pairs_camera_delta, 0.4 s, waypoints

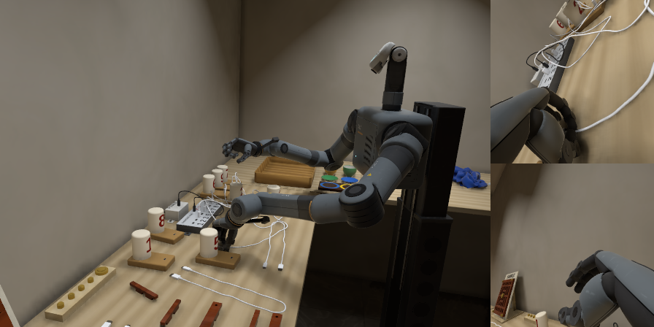R -43 -28 1427, -34 57 -75, -81 -59 -8, 34, tips 16 22 123, 26 72 125, 6 72 125, -13 40 66. L -78 287 1254, -24 95 21, 45 30 -84, 0, tips 18 -39 108, 24 -51 109, 6 -44 64, -13 -41 58. Base. Camera 607, 3 -96 -26

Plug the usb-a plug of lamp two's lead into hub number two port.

R: position x=+0 y=+0 z=+0 grip=+1 thumb thumb_x=+0 thumb_y=+0 thumb_z=+0 index index_x=+0 index_y=+0 index_z=+0 middle middle_x=+0 middle_y=+1 middle_z=+0 ring ring_x=+0 ring_y=+0 ring_z=+0 | L: position x=+28 y=-5 z=+20 rotation rx=-0.2 ry=+0.1 rz=-0.3 thumb thumb_x=+0 thumb_y=-5 thumb_z=-2 index index_x=-1 index_y=+5 index_z=-2 middle middle_x=+0 middle_y=-1 middle_z=+0 ring ring_x=+0 ring_y=-1 ring_z=-1 | base forward=+0 left=+0 turn_left=+0.0
